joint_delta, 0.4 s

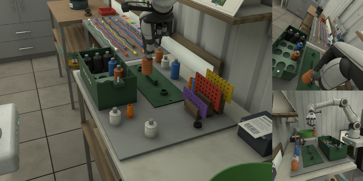R joints 9 26 75 13 94 -124, 670 55 230, 2 6 -100, 22 97 6, 2, tips 21 48 176, 23 79 178, 9 64 90, -14 61 79, -32 60 72. Torso joints 458. Base. Camera 321 -763 612, 30 80 -52, 94 -35 0

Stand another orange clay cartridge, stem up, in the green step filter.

R434380643537428564498t502512497i502489496m500500500r500500500l501500500 B500500500
